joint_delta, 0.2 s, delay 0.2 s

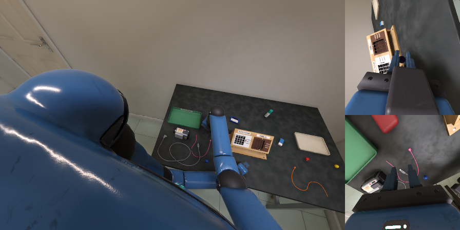R joints -38 36 60 0 -97 -140, 523 130 106, 0 -1 -100, -3 -100 1, 30. L joints -49 7 76 -45 -37 -35, 517 -141 53, 81 -28 -52, -49 18 -85, 18. Torso joints 739. Base. Camera 85 47 855, 44 37 -81, 65 -76 0

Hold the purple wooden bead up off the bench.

R438466468504565496500 L434566324105472939482 B500500500
